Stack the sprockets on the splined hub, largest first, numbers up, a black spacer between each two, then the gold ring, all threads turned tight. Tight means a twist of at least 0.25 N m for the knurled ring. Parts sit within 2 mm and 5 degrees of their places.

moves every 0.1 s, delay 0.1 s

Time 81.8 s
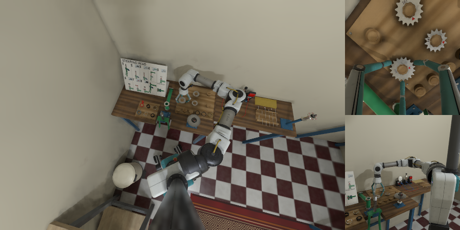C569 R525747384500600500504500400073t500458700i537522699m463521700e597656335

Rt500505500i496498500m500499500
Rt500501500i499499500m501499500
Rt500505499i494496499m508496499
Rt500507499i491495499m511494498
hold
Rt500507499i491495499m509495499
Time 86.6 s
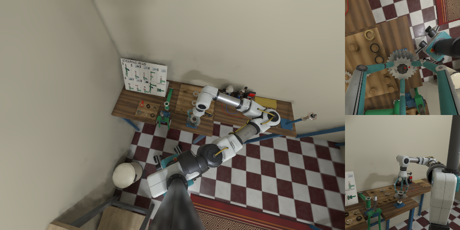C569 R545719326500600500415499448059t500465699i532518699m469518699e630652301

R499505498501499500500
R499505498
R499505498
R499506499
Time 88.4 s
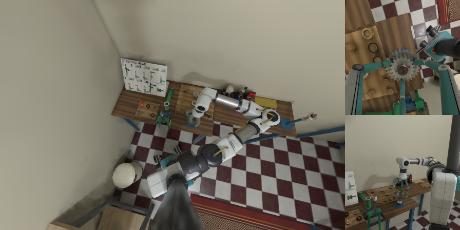C569 R545724326500600500415500447076t500456699i539522699m461522699e630652300

hold
R501490500t500505500i495497500m505497500
R502482504500499500500t500511500i490495500m510495500
R506477512500493500500t500512500i490494500m510494500
R511477521500486500500t500500501i499500500m501500500
R518482532500480499500t500504499i494497499m505497499
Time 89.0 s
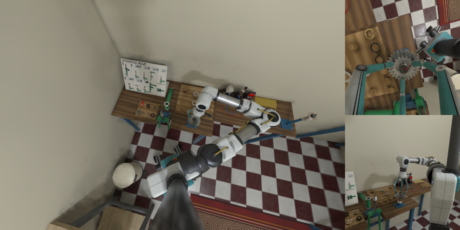C569 R546720327500600500416500446056t500466699i530517699m470517699e630652300

R523490542500477499500t500502500i498499500m502499500
R526505547500476499500t500505500i497498500m504498500
R526521547500476500500t500500501m500500501
R522538540501476500500t500504499i495497499m505497499
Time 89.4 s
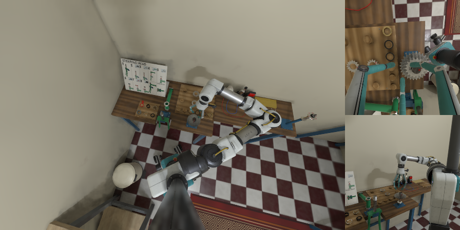C569 R552717339500600500430500428050t500469699i527516699m473516699e631652299

R517551529501475500500t500502500i499499500m501499500
R511556518501475500500t500503500i498499500m503498500
R506556510501475500500t500504500i497498500m504498500
R502547504501476500500t500499500i500500501m499500500
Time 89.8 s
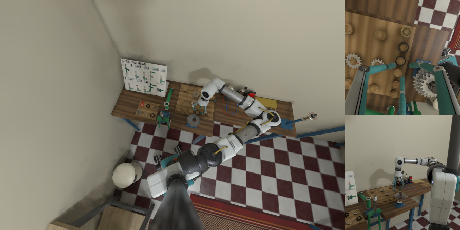C569 R558730350500600499451499413044t500472699i525514699m475514699e631653299

R501537500501477500500
R500526499501483500500
R500518498
R499511499
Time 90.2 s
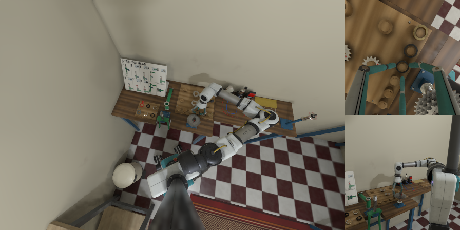C569 R559743351500600499473499404045t500471699i524514700m475514699e630654300

R499506499
hold
hold
hold
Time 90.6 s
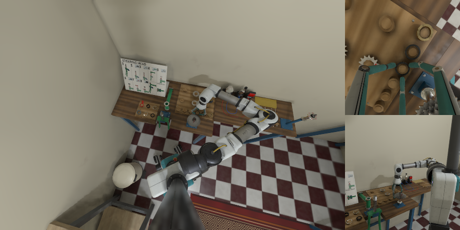C569 R559747351500600500477500403045t500471699i524514700m475514699e630655301

hold
Rt500504500i495497500m504498500
hold
Rt500504501i495497500
Rt500501500i497499499
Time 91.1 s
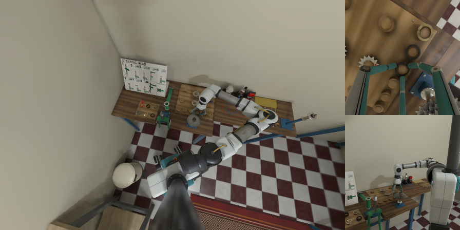C569 R559747351500600500477500403039t500474699i521512700m477513699e630655301

Rt500504499i494497498m505498499
Ri495497498
Rt500504499i494496499m505497499
hold
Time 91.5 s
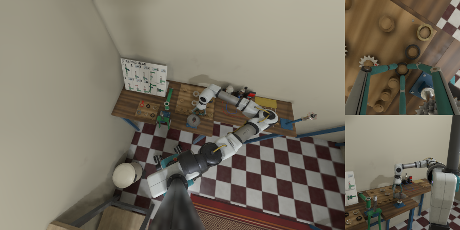C569 R559746351500600500477500403033t500477699i518511699m479512699e630655301

hold
Rt500502500
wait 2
R500498499
R500496499
R500492499
R499487499
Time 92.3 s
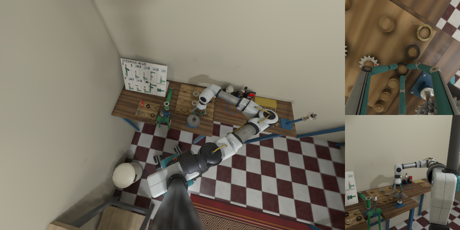C569 R559746351500600500477500403032t500477699i518510699m479511699e630655300

R499480499
R499473498
R499462497
R498453496
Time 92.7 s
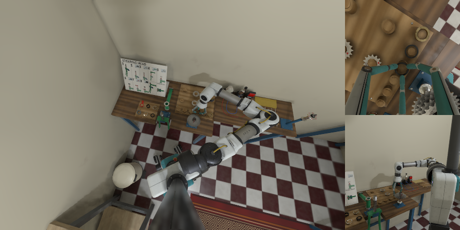C569 R559740351500600500477500403032t500477699i518510699m479511699e630654300

R496447494
R495445490
R492447484
R488451476
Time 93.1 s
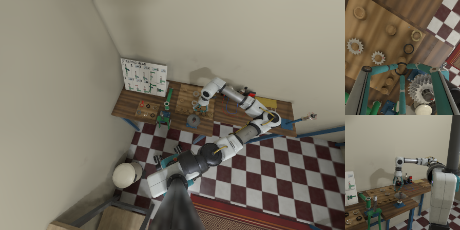C569 R558725349500600500477500403032t500477699i518510699m479511699e631653298

R484461467
R480473459
R478484456
R477492455
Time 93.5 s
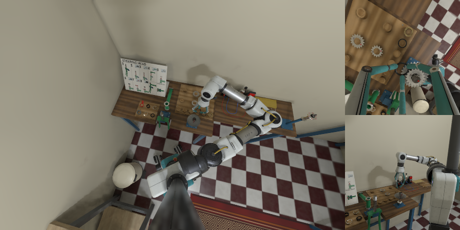C569 R553714340500600500477500403032t500477699i518510699m479511699e631652298

R480499460
R483503466
R488506476
R491508483
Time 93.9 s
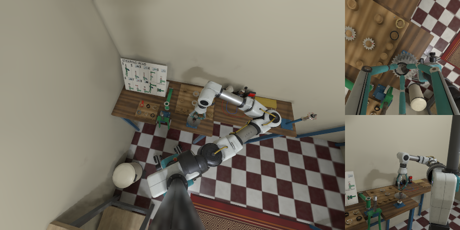C569 R547713328500600500477500403032t500477699i518510699m479511699e630651300

R495508490
R497506494
hold
R499501499
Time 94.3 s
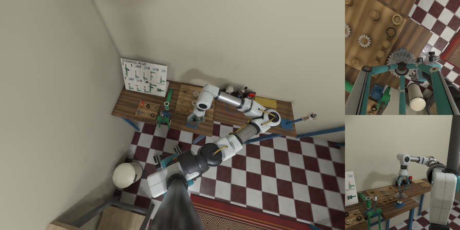C569 R546716325500600500477500403032t500477699i518510699m479511699e630652300

hold
hold
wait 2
R499500498
R499502497
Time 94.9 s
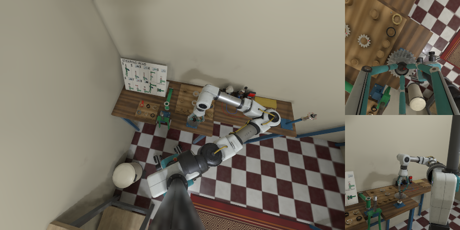C569 R546716326500600500477500403032t500477699i518510699m479511699e630652300

R499504497
R499505498
R499506499
R499506499
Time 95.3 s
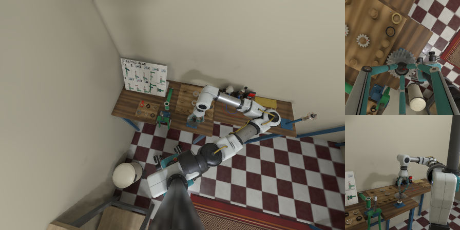C569 R546718325500600500477500403032t500477699i518510699m479511699e630652300

R499507499
R499507498
R499507498
R500506499
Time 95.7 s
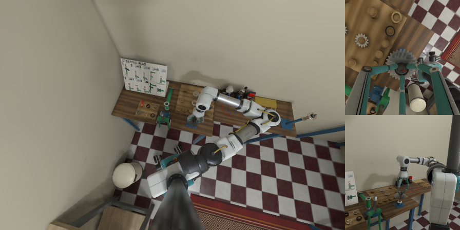C569 R546720325500600500477500403032t500477699i518510699m479511699e630652300

R500505499
R499505499
hold
hold
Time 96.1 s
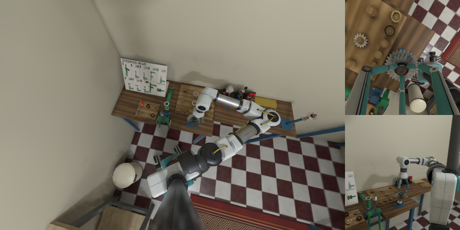C569 R546722325500600500477500403032t500477699i518510699m479511699e630652300

hold
hold
R499498498t500501499i497499499
Rt500498500i501501500m500501500
R499497498t500495500i506504500m497503500
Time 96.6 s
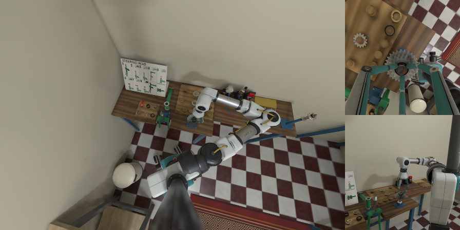C569 R546722325500600500477500403032t500477699i518510699m480511699e630652300

Rt500495501i508505501m495503501
Ri506503500
hold
hold
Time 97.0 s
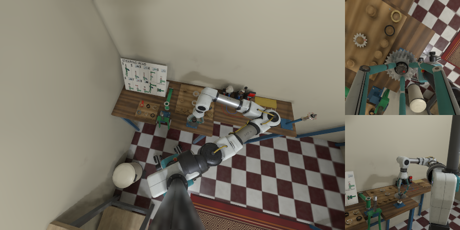C569 R546722325500600500477500403045t500471700i525514699m475514700e630652300

hold
R500491502t500495500i504503500m496503500
R501484507t500489500i509506500m491506500
R503480517501502500500t500490500i509505500m491505500
R505482527501505500500i506503500
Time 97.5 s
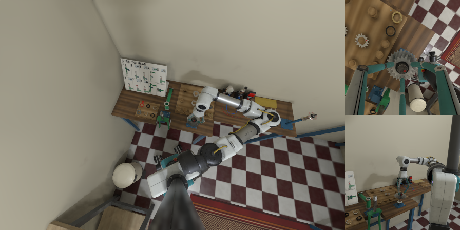C569 R546719327500600500477500403060t500463700i531518699m469518700e630652300

R507487539500508500500
R508491550500509500500
R510495558500510500500
R511497564500510500500
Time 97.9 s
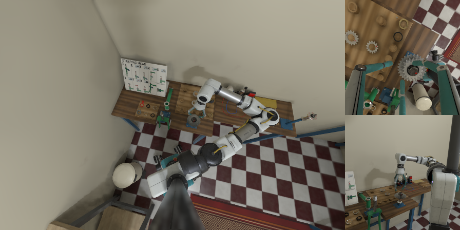C569 R548716339500600500469500405067t500460700i535520699m465520700e629652302

R512498567501510499500e489498520
R512499569501510499500
R512500569501510499500
R512501569501510500500
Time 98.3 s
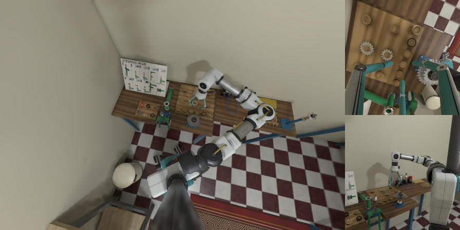C569 R552715359500600499459499409067t500460700i535520699m465520700e625652308

R513505568501510500500
R512510568502510500500
R512517566502510499500
R511525563502509499500
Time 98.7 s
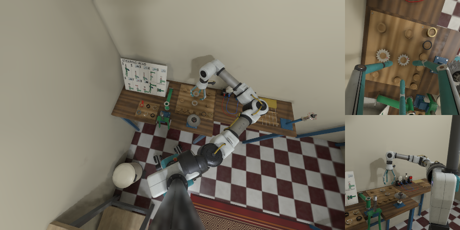C569 R556717381499600499450499413067t500460700i535520699m465520700e619652316

R510536555501509499500
R508545546501510500500
R506551532501510500500e483512515
R504551520502510500500
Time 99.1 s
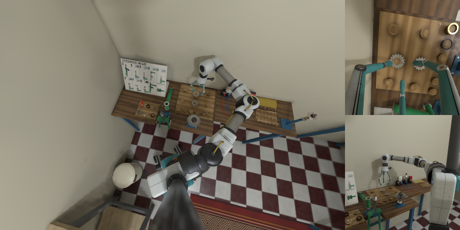C569 R559729397500600499442499419067t500460700i535520699m465520700e611654324

R502545509502510500500
R501536503502509500500
R500526500501507500500
R500517499
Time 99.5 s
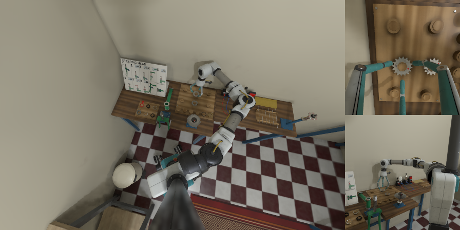C569 R560742401500600500434500425067t500460700i535520699m465520700e608657326

R500511499
R499506499
hold
hold
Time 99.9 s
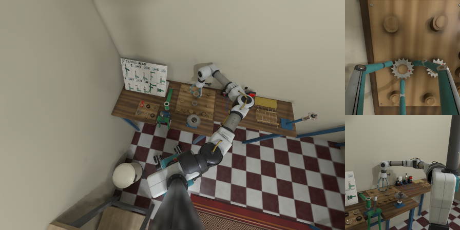C569 R560747401500600500432500427067t500460700i535520699m465520700e608659326

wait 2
Rt500503500i498499500m503499500
Rt500505500i496498500m505498500
Rt500505500i496498500m505497500
Rt500506500i496498500m505497500
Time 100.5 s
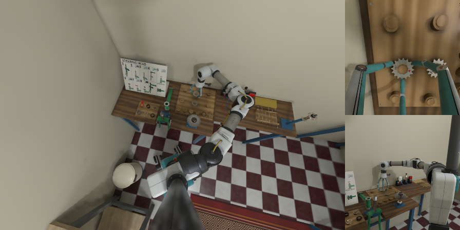C569 R560747401500600500432500427062t500463700i533519699m468519700e608659326

Rt500503499m504498499
R500499498t500507498i492495498m509495497
Ri492495498
Rt500508499i490494498m509494498
Rm509494498
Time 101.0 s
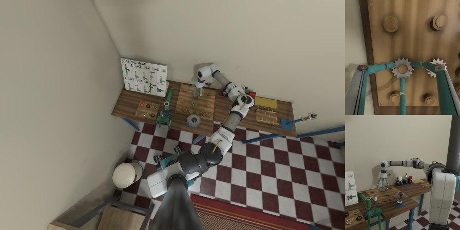C569 R560746402500600500432500427052t500468699i529516699m472516699e608659327

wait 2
R500498499
R500496499
R500492499
R499487499
R499479498500499500500
R499471498500497500500
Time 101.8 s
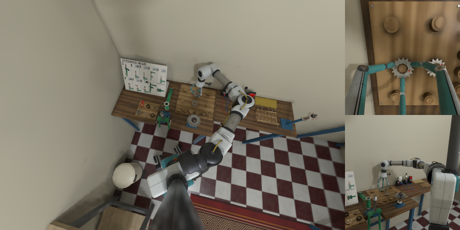C569 R560745401500600500432500427052t500468699i529516699m473516699e608659326

R499461495500496500500
R498452491500496500500
R496445480500496500500
R494443468500496499500
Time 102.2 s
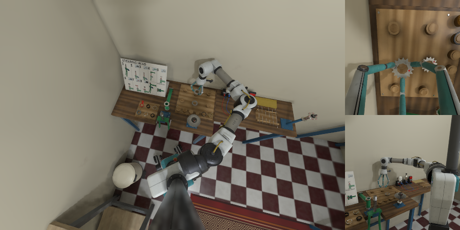C569 R560733400500600500435500424052t500468699i529516699m473516699e609656325

R491448454500495499500
R489456443500495499500
R488467434499495500500
R487476430499496500500
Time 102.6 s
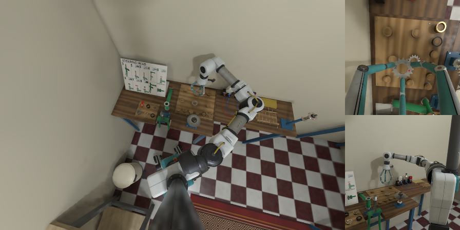C569 R557718387500600501438501421052t500468699i529516699m473516699e615652320

R486485427499496500500
R485491426499495500500
R485495424499495500500
R486498424499495500500
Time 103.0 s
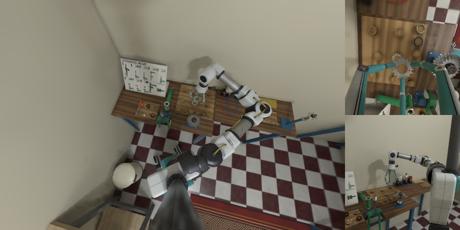C569 R553714366500600501442501419052t500468699i529516699m473516699e622652312

R486499424499496500500
R486499426498496500500
R487499432498496500500
R489499441499495500500
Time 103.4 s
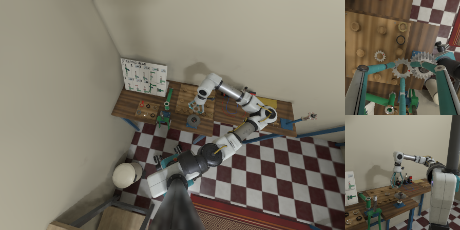C569 R549714343501600501446501416052t500468699i529516699m473516699e627652305

R490501452499495501500
R493504462499495501500
R494507473499496500500
R496508481499496500500
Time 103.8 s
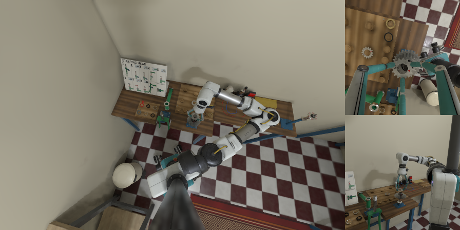C569 R546714329500600501450501413052t500468699i529516699m473516699e629652302

R497508489
R498506494
hold
hold
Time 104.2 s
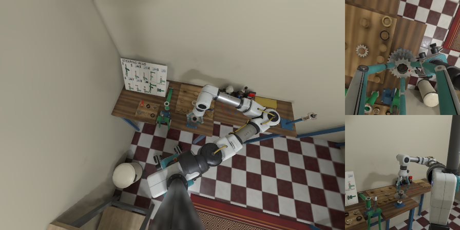C569 R545717326500600500453500412052t500468699i529516699m473516699e629652301

hold
R500499499
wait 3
R499500499
R500502499
R500503499
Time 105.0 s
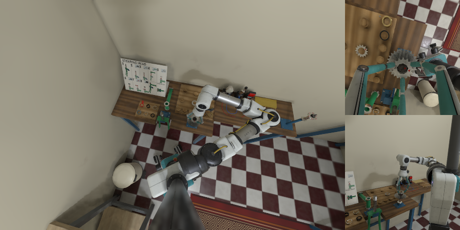C569 R545717326500600500453500412052t500468699i529516699m473516699e630652301

R500504498
R499504498
R499505498
R499505499
